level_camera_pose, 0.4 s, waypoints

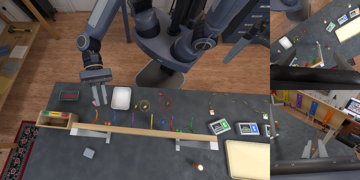R -156 462 136, 19 36 -91, -86 -39 -33, 17. L 232 248 127, 0 100 0, 74 0 -67, 110. Camera 1570, -6 93 36, 100 6 0
R461615284519536409414461467017 L558562282500600500574500433110

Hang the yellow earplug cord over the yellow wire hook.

R470628287534558426443450435018
